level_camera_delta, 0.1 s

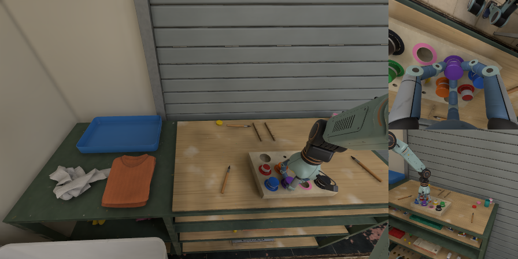R 364 553 303, 1 100 2, -100 1 10, 30, tips 0 -23 145, 21 12 144, -19 11 144. Base. Camera 622, 0 69 73, 100 0 0

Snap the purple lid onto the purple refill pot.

R500497500499500500485t500534478i460476467m539477467 B500500500
